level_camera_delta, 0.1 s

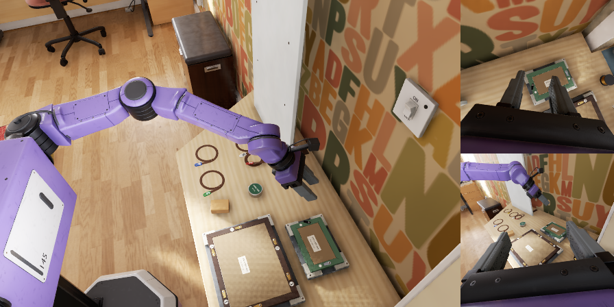R -55 607 120, 40 20 90, 92 -6 -39, 94. L 160 730 494, 59 79 -15, -25 0 -97, 43. Camera 931, -6 75 65, 100 8 0

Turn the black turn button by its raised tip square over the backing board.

R500505500 L500505500
